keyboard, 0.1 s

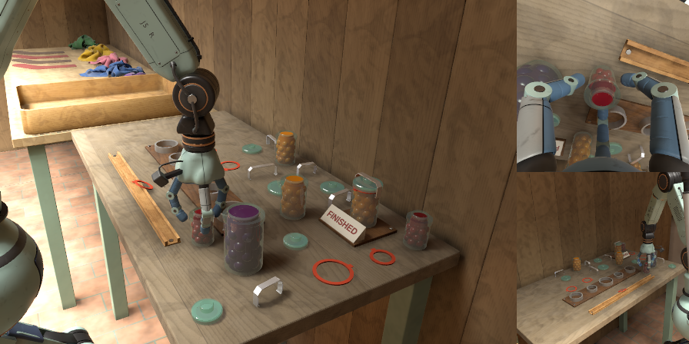R -104 435 730, 0 100 0, -30 0 95, 58, tips 0 -37 146, 32 19 146, -32 19 146. Base. Camera 491, 1 42 91, 100 -2 0

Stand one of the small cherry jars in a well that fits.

> f2 x20 thumb 0 11 -2 index -11 -7 -4 middle 11 -7 -4
